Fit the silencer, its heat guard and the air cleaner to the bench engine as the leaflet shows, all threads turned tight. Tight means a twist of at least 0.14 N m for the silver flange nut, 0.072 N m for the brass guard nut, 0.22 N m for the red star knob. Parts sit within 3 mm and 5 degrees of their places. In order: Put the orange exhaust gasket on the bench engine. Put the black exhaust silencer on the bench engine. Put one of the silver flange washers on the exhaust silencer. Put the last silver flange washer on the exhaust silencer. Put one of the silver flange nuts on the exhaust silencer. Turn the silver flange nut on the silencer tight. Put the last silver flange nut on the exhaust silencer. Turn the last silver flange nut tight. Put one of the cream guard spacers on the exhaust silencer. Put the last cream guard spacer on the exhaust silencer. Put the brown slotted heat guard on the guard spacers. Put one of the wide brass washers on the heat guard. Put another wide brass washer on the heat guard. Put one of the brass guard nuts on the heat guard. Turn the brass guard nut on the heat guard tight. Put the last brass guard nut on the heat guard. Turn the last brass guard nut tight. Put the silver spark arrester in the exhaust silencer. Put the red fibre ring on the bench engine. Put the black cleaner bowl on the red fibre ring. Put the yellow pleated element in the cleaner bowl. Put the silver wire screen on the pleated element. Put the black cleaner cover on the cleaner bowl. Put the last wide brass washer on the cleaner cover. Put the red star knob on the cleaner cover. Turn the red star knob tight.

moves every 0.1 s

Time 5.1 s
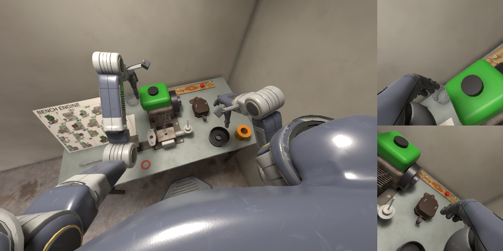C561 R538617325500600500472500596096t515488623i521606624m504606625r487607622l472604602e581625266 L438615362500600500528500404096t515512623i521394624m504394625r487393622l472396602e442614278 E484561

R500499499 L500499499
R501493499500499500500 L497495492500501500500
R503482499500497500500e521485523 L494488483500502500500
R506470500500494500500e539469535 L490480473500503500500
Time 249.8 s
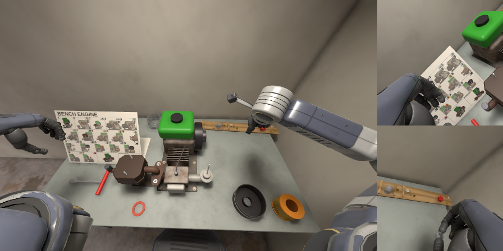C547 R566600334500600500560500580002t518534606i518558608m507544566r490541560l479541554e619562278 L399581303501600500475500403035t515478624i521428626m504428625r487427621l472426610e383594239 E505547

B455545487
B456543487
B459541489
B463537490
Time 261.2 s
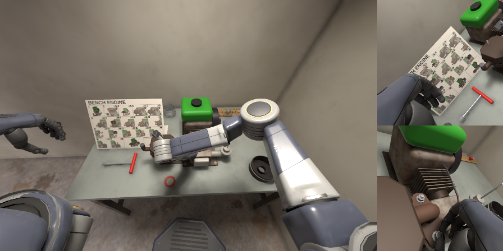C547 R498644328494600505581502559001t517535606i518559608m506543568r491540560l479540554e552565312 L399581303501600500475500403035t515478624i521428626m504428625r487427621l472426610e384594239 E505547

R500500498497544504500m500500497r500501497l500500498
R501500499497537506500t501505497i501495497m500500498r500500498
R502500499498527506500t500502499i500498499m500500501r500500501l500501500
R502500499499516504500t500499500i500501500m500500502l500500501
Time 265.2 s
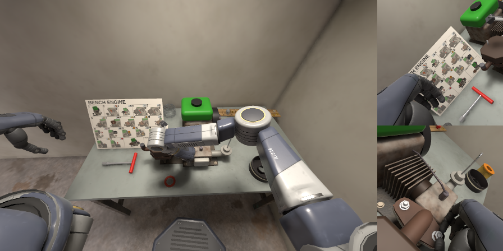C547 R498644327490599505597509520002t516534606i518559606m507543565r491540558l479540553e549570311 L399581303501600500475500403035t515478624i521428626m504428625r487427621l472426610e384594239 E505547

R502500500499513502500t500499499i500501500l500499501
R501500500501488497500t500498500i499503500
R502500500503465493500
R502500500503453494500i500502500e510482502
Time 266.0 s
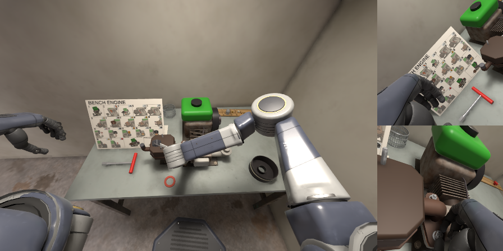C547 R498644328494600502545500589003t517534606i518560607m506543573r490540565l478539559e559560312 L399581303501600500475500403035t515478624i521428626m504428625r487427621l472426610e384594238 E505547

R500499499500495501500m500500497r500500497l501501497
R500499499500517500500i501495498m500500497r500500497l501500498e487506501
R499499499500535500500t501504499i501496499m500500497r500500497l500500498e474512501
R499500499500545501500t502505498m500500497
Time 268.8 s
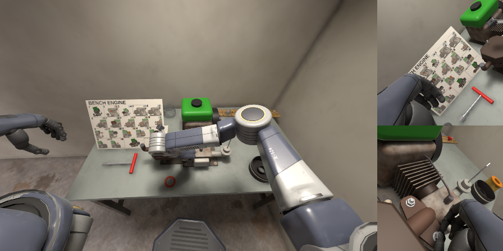C547 R498645328494600505588503548005t517533605i518561607m506543567r491540560l479540554e549569311 L400582303501600500475500403035t515478624i521428626m504428625r487427621l472426610e384595238 E505547

R502500500502451496500t500499501i500497501m500500508r499500506l500499506e519479503
R502500500501454499500t501502500i500499500m500500507l500499505
R502499499500461500500t500504499i500497499m500501504r500501503l500500503e528483500
R501499499500477500500t500505498m500500498r500501498l501501498
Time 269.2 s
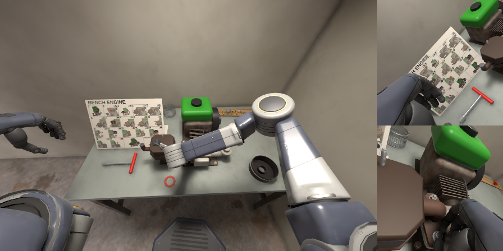C547 R498644328494600503545500589003t518533606i518560607m506543573r490540565l478539559e559560311 L400581303501600500475500403035t515478624i521428626m504428625r487427621l472426610e383594238 E505547

R500500499500494500500t500506498i500496498m500500497r500500497
R500500499500516500500m500500497r500500497l501500498
R500499499500536501500i501496498m500500497r500500497l500500498e475514501
R500500499499546501500t501506498i501495498m500500497l500500498
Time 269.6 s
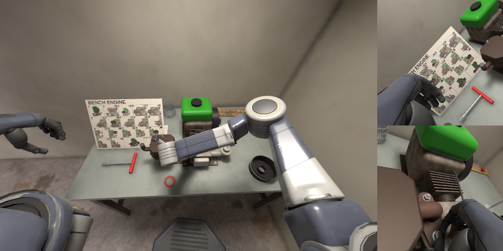C547 R498644328494600504568501573002t517535606i518559607m507543569r490540561l479540555e555562312 L399581303501600500475500403035t515478624i521428626m504428625r487427621l472426610e384594239 E505547

R500500499499549502500t502507497i501494498m500500497r500500497l500500498e474519498
R501500499498545504500m500500497l500501498
R501500499497538506500t502506497i501495498
R501500499498527506500t500502499i500499499m500500501r500500501l500500501
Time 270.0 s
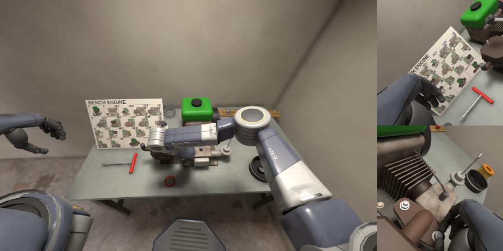C547 R498644327490599505598508521002t517535606i518559607m507543566r490540558l478541553e549570311 L400581303501600500475500403035t515478624i521428626m504428625r487427621l472426610e384594239 E505547

R502500500499516504500t499499500i500501500
R502500500500508502500t500498500i500503500
Rt500498500
hold
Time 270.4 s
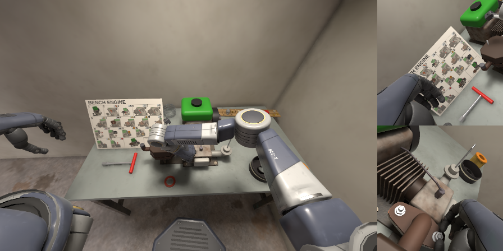C547 R498644328488599506599511511005t516532606i518561607m507543567r490540560l478540555e550572311 L400581303501600500475500403035t515478624i521428626m504428625r487427621l472426610e384594238 E505547

hold
hold
hold
R500500499501480495500e495492500
R500500499503460491500
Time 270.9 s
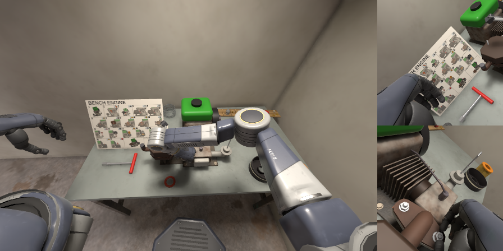C547 R498645328492600505595506531006t516532606i518562607m507543567r490540560l478540555e549572310 L399582303501600500475500403035t515478624i521428626m504428625r487427621l472426610e384595238 E505547

R501500499503452493500t501500499e507482502
R502500500502450497500t502504500i500497501m500500507r500500506l501499505e520478503
R502499500501454499500t501502499i499499500
R502499499500462500500t501504499i500497499m500500503r500500503l501500502e527484500
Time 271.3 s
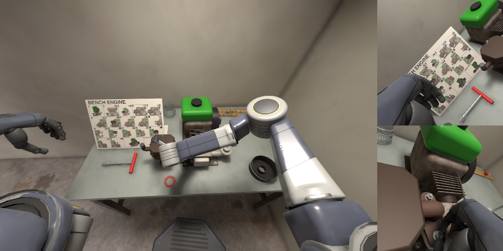C547 R498644328494600504557500582003t518533606i518560608m507543573r490540564l479539558e556562312 L400581303501600500475500403035t515478624i521428626m504428625r487427621l472426610e384594238 E505547

R501499500500477500500t501506497i501495497m500500497r500500497l500500498
R500500499500494500500i501494497r500500497
R500500499500516501500t500507498i501494498m500500497r500500497l500500497
R499500499500535501500m500500497r500500497e475514501
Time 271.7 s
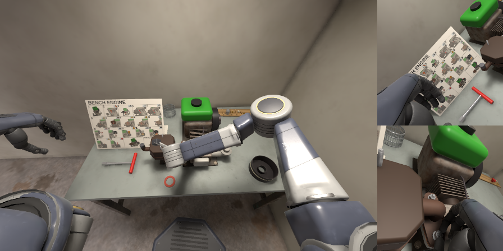C547 R498644328494600503555501584002t517535606i518559607m507543569r490540562l479539556e558561312 L399581303501600500475500403035t515478624i521428626m504428625r487427621l472426610e383594239 E505547

R499500498499546501500m500500497l501501498
R500500498499549501500t501507497i501494497m500500497r500500497l501501498e475520498
R501500499498545504500i501493497m500500497r500501497l500501498
R501500499497538506500t501506497i501495497r500500498
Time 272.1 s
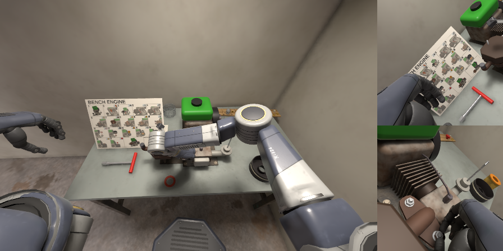C547 R498644327492600505595506531001t516535606i518559607m507543565r491541558l479541553e549569311 L400580303501600500475500403035t515478624i521428626m504428625r487427621l472426610e384593239 E505547

R502500499498527506500t500502499i500498499m500500501r500500501l500500501e498508499
R502500499499513503500t500499500i500501500
R502500500501488497500t500498500i499503501
R501501500503465492500i500503500
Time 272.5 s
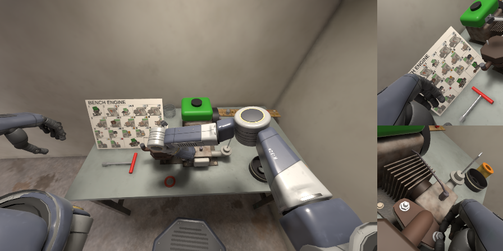C547 R498644328492600505595506531004t516533606i518561608m507543567r491540560l479540554e549571311 L399581303501600500475500403035t515478624i521428626m504428625r487427621l472426610e384594238 E505547

R501500500503453494500i500502500e508484502
R502499500502450497500t501500500i500497500m500500508r499500506l500499505
R503499499501454499500t502503499i500498500m500500507e526479501
R502500499500461500500t502506497i501495498m500501503r500501503l500499502
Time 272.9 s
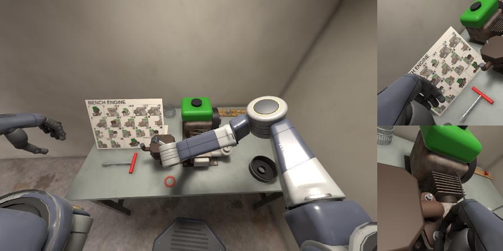C547 R498645328494600503557501582004t517533606i518560608m507543572r490540564l479539558e556563312 L400581303501600500475500403035t515478624i521428626m504428625r487427621l472426610e384594238 E505547

R501499499500477500500t501508496i501494496m500500497r500500497l501500498
R500499499500495500500i501494497r500500497
R499499499500516500500m500500497r500500497l501501497e487507501
R499499499500535501500i501494497m500500497r500500497e474512501
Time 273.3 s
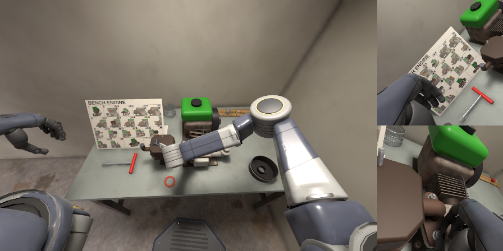C547 R498645328494600503554501584002t516535605i518559607m507543569r490540561l479540555e558562312 L399581303501600500475500403035t515478624i521428626m504428625r487427621l472426610e384594238 E505547

R499500499500546501500t501507497i501493497m500500497l500500498
R500499499499549502500m500500497r500501497l500500498e475520498
R500499499498545504500t503507497i501494497m500500497l500500498
R501500499497539506500t503506498i501496498r500500498
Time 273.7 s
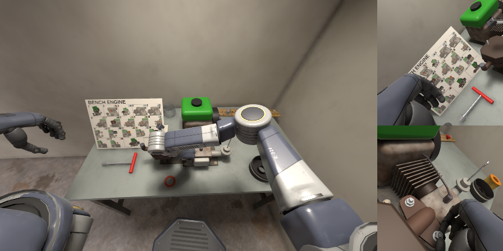C547 R498644328493600505592504538001t515535606i518559607m507543566r490541558l479540553e549569311 L399581303501600500475500403035t515478624i521428626m504428625r487427621l472426610e384594239 E505547

R502500499498527506500t501502499i500499499m500500501r500499501l500500501
R502499499499513503500t500499500i500501500
R502500500501488497500t500497500i499503500e498494500
R501500501503465492500
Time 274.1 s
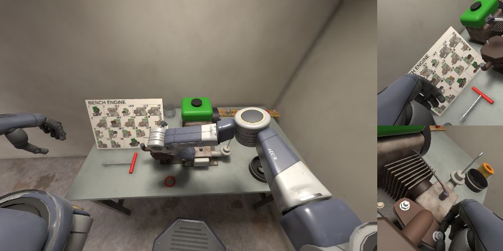C547 R498645327491599505597508524003t515534606i518559607m507543566r490540559l478540554e549571311 L400581303501600500475500403035t515478624i521428626m504428625r487427621l472426610e384594238 E505547

R501500500503454493500e507482502
R502500499502451497500t502499501i500497501m499500508r500500507l501499506e521478503
R502499500501454499500t502502500i500498500m499500507r500500506l501499505
R502499499500461500500t502503501i500498501m500501506r500500505e527483500
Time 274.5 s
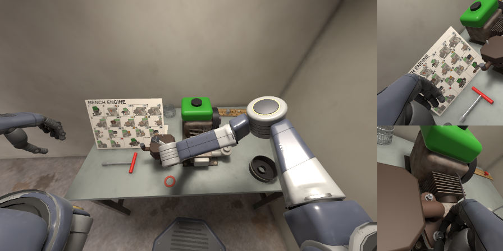C547 R498644328494600503551500586004t517532606i518560608m506543573r490540565l479539559e556563312 L400581303501600500475500403035t515478624i521428626m504428625r487427621l472426610e384594238 E505547

R501499499500477500500t501502499i500498499m500501502l500500501
R500499499500495500500t501504498i501496498m500500499r500501499l500500499
R500500499500517500500t501506497i501494497m500500497r500500497l500500497
R500500498500535501500e476515501
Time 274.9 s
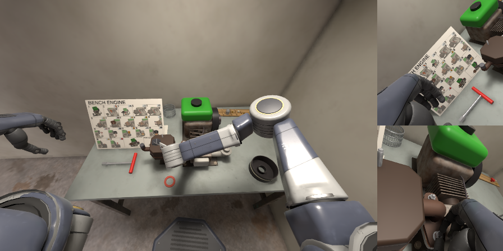C547 R498645328494600503555501583002t517534605i518558607m506543572r491540564l479539557e558562312 L399581303501600500475500403035t515478624i521428626m504428625r487427621l472426610e383594238 E505547

R500499498499545501500m500500497r500500497
R499499498499548502500i501494497m500500497r500500497l501501498e476519498
R500499498498544504500t501506498m500500497l501501498
R501499499497538506500t501505498i501495497
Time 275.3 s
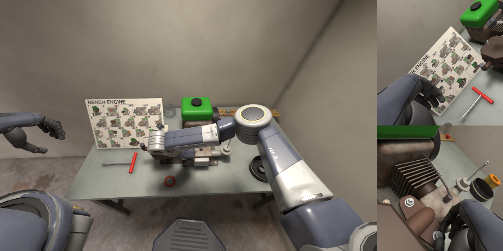C547 R498644327492600505595506531001t517535606i518559608m506544568r491540560l479540555e549569311 L400580303501600500475500403035t515478624i521428626m504428625r487427621l472426610e383593239 E505547

R501500499498527506500t500501499i500498499m500500501r500500501l500499501
Rt500499500i500501500m500500502
R502500500501487497500t500498500i500502500e498493500
R502500500503464492500t500497500i499503500
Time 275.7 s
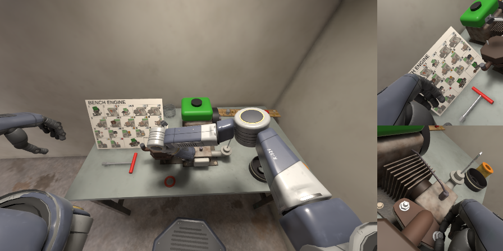C547 R498645328492600505595506531004t517533606i518560608m506543570r491540562l479539556e549572311 L399581303501600500475500403035t515478624i521428626m504428625r487427621l472426610e384595238 E505547

R501500500503452494500e508482502
R501500500502450497500t501500500i500500501m500500505r499500505l500500504
R502499500501454499500t501503500i501497499m500500504r499500504l500500503e525480502
R502500499500462500500t501506499i501494498m500500501r499501501l500501501
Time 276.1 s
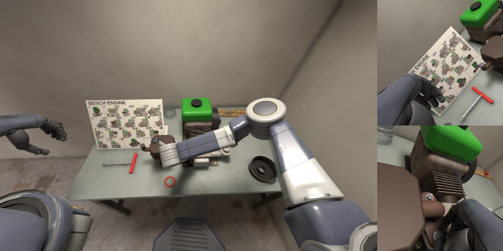C547 R498646328494600503557501582005t518532606i518561608m506543573r490540565l479539559e556564312 L400582303501600500475500403035t515478624i521428626m504428625r487427621l472426610e384595238 E505547

R501499499500477500500t500501500i500499499m500500501r500500501l500500501
R500498499500494500500t500502499i500498499m499500500r501500500
R500499499500516500500t500504498i501495498m500500497r500500498l500500498e487505501
R500499499500535501500t500503499i501496499l501501497
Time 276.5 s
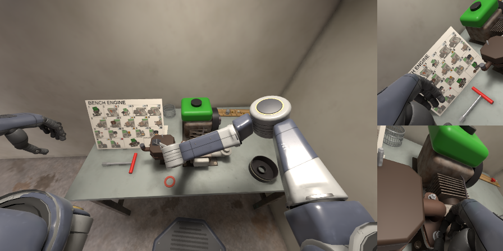C547 R498645328494600503555501584002t517534606i518559607m506543571r490540564l478539558e558562312 L399581303501600500475500403035t515478624i521428626m504428625r487427621l472426610e384594238 E505547

R499499498500545501500t500502499i500497499r500500497e470518499
R500500498499548502500m500500497r500500497l501501498
R500500498498545504500t501504498i500496498m500500497l500500498e484518497
R501499498497538506500t501503499i501497498m500500498
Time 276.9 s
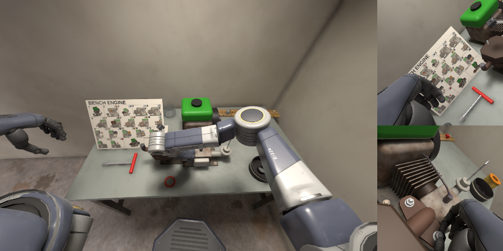C547 R498645328492600505595506530002t517534606i518559608m506543568r490540561l479540555e549571311 L399582303501600500475500403035t515478624i521428626m504428625r487427621l472426610e384595238 E505547

R501499499498526506500t500501500i500499500m500500501r500500501l500500501
R502500499499512503500t500499500i500501500m500500502
R501500499501487497500t500498500i500503500m500500502e498493501
R501500500503464492500t500497500
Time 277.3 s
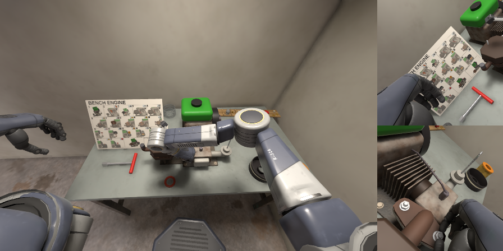C547 R498645328492600505595506531004t517533606i518561608m506543569r490540562l479540556e549572311 L399581303501600500475500403035t515478624i521428626m504428625r487427621l472426610e384594238 E505547

R501500500503452493500t500498500e510481503
R502499500502450497500t501504500i500497500m500500505r500500504l500499504
R503499500501454499500t501502500i500498500m500500504l500499503e526481502
R501499500500461500500t501502500i500497500m500500504
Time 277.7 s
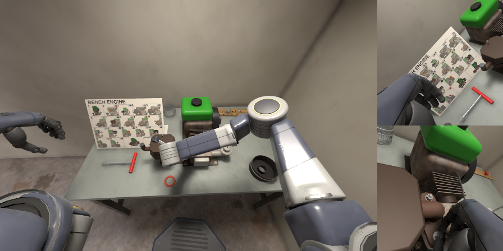C547 R498644328494600503557500582004t518533606i518560608m506543573r490540565l478539559e557562311 L400580303501600500475500403035t515478624i521428626m504428625r487427621l472426610e383593239 E505547

R501500499500477500500t500501499i500499499
R501500499500495500500t500504498i501496498m500500498r500500498l501500498
R499499499500517501500i501495497m500500497r500500497e487505501
R499499498500535501500t500501499i500498499m500500497l501501497
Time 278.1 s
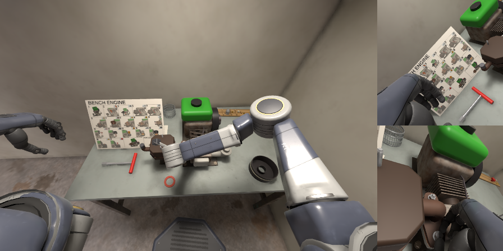C547 R498645328494600503555501583002t517534606i519559607m507543572r490540564l479539557e558562312 L399581303501600500475500403035t515478624i521428626m504428625r487427621l472426610e384594238 E505547

R499499498500545501500t501502499i500498499m500500497r500500497e470519499
R500500498499548501500t501503499i500497499m500500497r500500497l500500498
R500500498498545504500t502504498i501496498m500500497l500500498e484518497
R501500499497539507500t501503499i501497499
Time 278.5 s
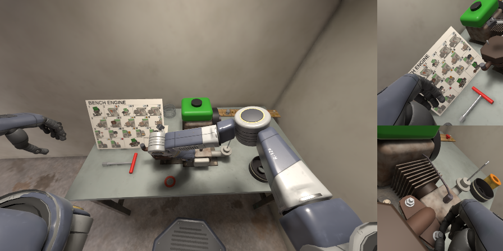C547 R498645328492600505595506531002t517534605i518559607m507543568r490540561l479540555e549571311 L400582303501600500475500403035t515478624i521428626m504428625r487427621l472426610e384595238 E505547

R502500499498527506500t500501500i500499500m500500501r500500501l500501500
R502500499499515503500t500499500i500501500m500500502l500500501
R502500499499507501500t500497501i499503500
Rt500497500
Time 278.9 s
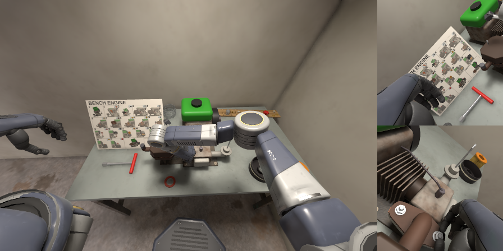C547 R498645328489599505599511511003t517533605i518560607m507543570r490540562l479540555e549574310 L400582303501600500475500403035t515478624i521428626m504428625r487427621l472426610e384595238 E505547

hold
hold
R501500499502480496500e497489502
R500500499503460492500
